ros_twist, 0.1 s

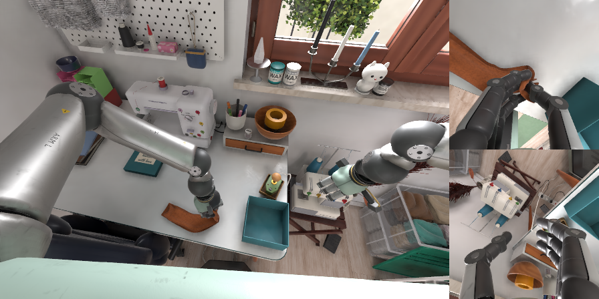R 424 -348 219, 28 -8 -96, -46 86 -21, 42, tips 0 -31 145, 23 29 147, 0 29 146, -23 29 147. L 375 70 59, 2 -6 -100, 35 -93 7, 0, tips 0 8 145, 23 3 145, 0 -10 148, -23 1 145. Base. Head 3 53. Camera 129 2 777, 60 4 -80, 6 -100 0

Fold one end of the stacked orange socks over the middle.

right_twist: {linear: {x: 0.000, y: 0.000, z: 0.000}, angular: {x: 0.00, y: 0.00, z: 0.00}}
right_gripper: {position: 0.042}
right_thumb: {thumb_x: 0.000, thumb_y: 0.000, thumb_z: 0.000}
right_index: {index_x: 0.000, index_y: 0.000, index_z: 0.000}
right_middle: {middle_x: 0.000, middle_y: 0.000, middle_z: 0.000}
right_ring: {ring_x: 0.000, ring_y: 0.000, ring_z: 0.000}
left_twist: {linear: {x: -0.040, y: 0.138, z: -0.019}, angular: {x: -0.46, y: -0.07, z: -0.75}}
left_gripper: {position: 0.000}
left_thumb: {thumb_x: 0.000, thumb_y: 0.000, thumb_z: 0.000}
left_index: {index_x: 0.000, index_y: 0.000, index_z: 0.000}
left_middle: {middle_x: 0.000, middle_y: 0.000, middle_z: 0.000}
left_ring: {ring_x: 0.000, ring_y: 0.000, ring_z: 0.000}
cmd_vel: {linear: {x: 0.000, y: 0.000}, angular: {z: 0.00}}
head: {pan: 0.00, tilt: 0.00}
